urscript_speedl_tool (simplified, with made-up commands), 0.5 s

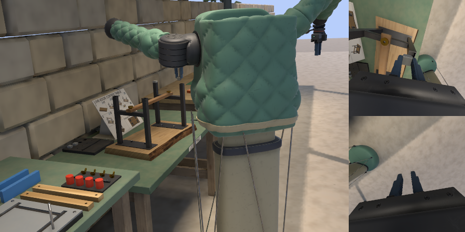R 866 270 2208, 0 100 0, 68 0 73, 22. L 9 384 2336, 0 100 0, 89 0 -45, 24. Base. Camera 1491, -2 27 96, 100 6 0

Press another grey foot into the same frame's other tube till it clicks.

right: speedl(in_tool([0.000, -0.002, -0.001, 0.00, 0.00, 0.00]), a=5)
right: rq_move(203)
left: speedl(in_tool([0.018, 0.026, 0.010, 0.01, -0.01, 0.08]), a=5)
left: rq_move(255)
set_base([0.000, 0.000, 0.002])
